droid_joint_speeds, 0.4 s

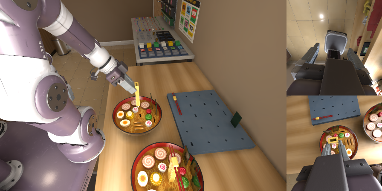R joints 0 -18 21 133 -49 48 114, 296 -315 228, 11 -57 -82, -98 -19 0, 27. L joints -21 -3 43 105 0 34 21, 345 78 102, 0 0 -100, 0 -100 0, 94. Torso joints 651. Base. Camera -157 -418 594, 74 9 -67, 10 -99 -3

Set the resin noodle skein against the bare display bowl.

[0.00, 0.02, 0.00, -0.02, 0.00, 0.00, 0.00, 1.00, 0.01, 0.02, 0.00, -0.02, 0.00, 0.01, -0.01, 0.00, 0.000, 0.000, 0.000, 0.000]
